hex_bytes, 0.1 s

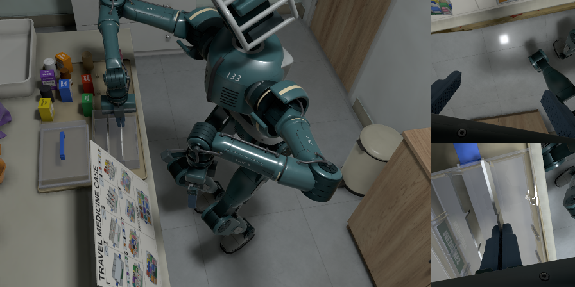R -228 1131 991, 0 100 1, 98 0 17, 2. L 39 986 650, 0 100 0, 20 0 98, 110. Base. Camera 2008, 7 77 63, 100 -9 0

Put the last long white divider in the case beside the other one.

800803855800800800FFF800800800800800800000800800800
